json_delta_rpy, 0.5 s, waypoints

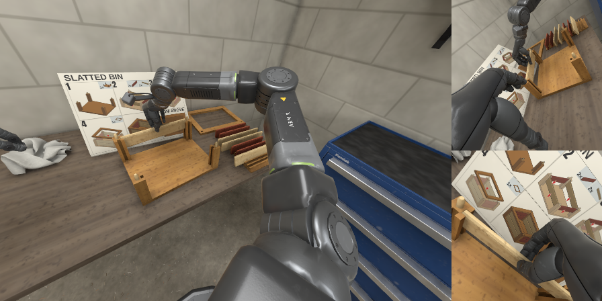R 616 -349 119, 0 -2 -100, 99 -12 0, 3, tips 15 35 124, 19 54 125, 5 52 122, -12 51 121, -28 53 109. L 578 22 213, 1 -35 -94, -2 94 -35, 96, tips 15 12 123, 21 -106 124, 4 -106 125, -13 -107 122, -28 -104 102. Base. Head -54 36. Camera 126 -72 477, 37 -66 -65, -80 -58 13

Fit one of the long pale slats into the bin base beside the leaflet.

{"right": {"position": {"x": -0.2, "y": -0.7, "z": -15.0}, "rotation": {"roll": 0.1, "pitch": 0.0, "yaw": 0.0}, "grip": 0.00, "thumb": {"thumb_x": -1.3, "thumb_y": 32.4, "thumb_z": -16.0}, "index": {"index_x": 1.1, "index_y": -20.8, "index_z": -10.9}, "middle": {"middle_x": -0.2, "middle_y": -8.9, "middle_z": -4.8}, "ring": {"ring_x": 0.5, "ring_y": -3.3, "ring_z": -1.4}, "little": {"little_x": 0.1, "little_y": 0.7, "little_z": 0.0}}, "left": {"position": {"x": 0.0, "y": -0.3, "z": 0.0}}, "base": {"forward": 0.2, "left": 0.2, "turn_left": 0.0}, "head": {"pan": 0.1, "tilt": 0.0}}
